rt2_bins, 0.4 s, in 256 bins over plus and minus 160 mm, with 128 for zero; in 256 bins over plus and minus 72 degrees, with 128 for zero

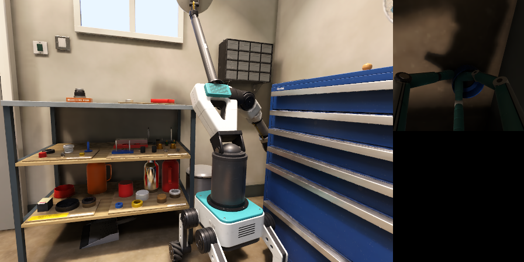R 95 -677 16, -5 -17 -98, -56 -81 17, 3, tips 0 -15 198, 3 2 199, -4 3 199. Base. Camera -744 520 849, 90 -42 -13, -42 -91 3

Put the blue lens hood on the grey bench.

0 129 129 147 128 128 128 221 128 128 128 128 128 128 128 128 128 128 128 128
